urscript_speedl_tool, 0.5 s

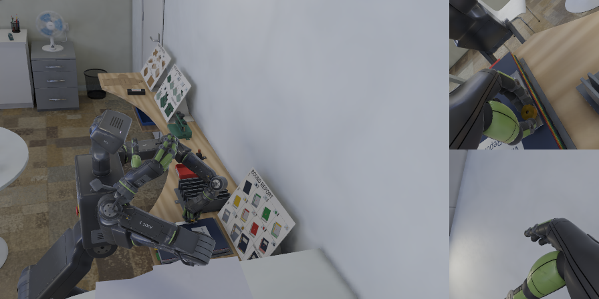R -144 606 1070, 4 -56 83, 90 -34 -27, 96, tips 15 -12 123, 21 106 124, 4 106 125, -13 107 122, -28 104 102. L -15 1268 1540, 1 100 0, 96 -1 29, 17, tips 15 -31 124, 24 -64 125, 6 -62 125, -10 -40 64, -21 -39 57. Base. Camera 2117, 5 50 87, 99 -10 0

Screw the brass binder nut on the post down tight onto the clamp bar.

speedl(in_tool([0.000, 0.000, -0.001, 0.00, 0.00, 0.00]), a=5) # right
rq_move(0) # right
set_thumb([0.000, 0.000, 0.000]) # right
set_index([0.000, 0.000, 0.000]) # right
set_middle([0.000, 0.000, 0.000]) # right
set_ring([0.000, 0.000, 0.000]) # right
set_little([0.000, 0.000, 0.000]) # right
speedl(in_tool([-0.001, -0.005, -0.001, 0.00, -0.01, 2.16]), a=5) # left
rq_move(247) # left
set_thumb([-0.002, 0.002, 0.001]) # left
set_index([-0.001, -0.003, -0.001]) # left
set_middle([0.000, -0.002, 0.001]) # left
set_ring([0.000, 0.000, -0.009]) # left
set_little([-0.001, -0.002, -0.008]) # left
set_base([0.000, 0.000, 0.000])
